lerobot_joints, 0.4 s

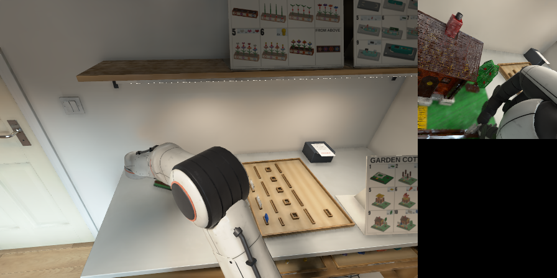R joints -35 33 91 -74 82 92, 650 204 52, 7 -15 -99, 56 -81 16, 0, tips 22 71 172, 31 87 175, 7 49 112, -13 47 96, -28 49 86. Torso joints 417. Base. Camera 31 150 704, 84 -7 -54, -9 -100 0
{"j1.pos": -35.1, "j2.pos": 32.7, "j3.pos": 91.0, "j4.pos": -74.1, "j5.pos": 81.7, "j6.pos": 91.5, "grip.pos": 0, "thumb_x.pos": 22.3, "thumb_y.pos": 70.6, "thumb_z.pos": 171.7, "index_x.pos": 31.4, "index_y.pos": 87.0, "index_z.pos": 175.2, "middle_x.pos": 7.0, "middle_y.pos": 49.2, "middle_z.pos": 111.9, "ring_x.pos": -13.0, "ring_y.pos": 46.8, "ring_z.pos": 95.6, "little_x.pos": -28.0, "little_y.pos": 48.9, "little_z.pos": 85.8, "t1.pos": 417.4, "forward.pos": 0.0, "left.pos": 0.0, "turn_left.pos": 0.0}

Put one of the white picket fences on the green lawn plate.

{"j1.pos": -34.6, "j2.pos": 31.7, "j3.pos": 93.3, "j4.pos": -72.8, "j5.pos": 78.3, "j6.pos": 94.7, "grip.pos": 0, "thumb_x.pos": 19.5, "thumb_y.pos": 81.0, "thumb_z.pos": 167.2, "index_x.pos": 30.2, "index_y.pos": 75.1, "index_z.pos": 170.9, "middle_x.pos": 7.9, "middle_y.pos": 47.3, "middle_z.pos": 107.9, "ring_x.pos": -13.4, "ring_y.pos": 47.0, "ring_z.pos": 95.4, "little_x.pos": -27.0, "little_y.pos": 49.2, "little_z.pos": 85.6, "t1.pos": 417.4, "forward.pos": 0.0, "left.pos": -0.1, "turn_left.pos": 0.0}
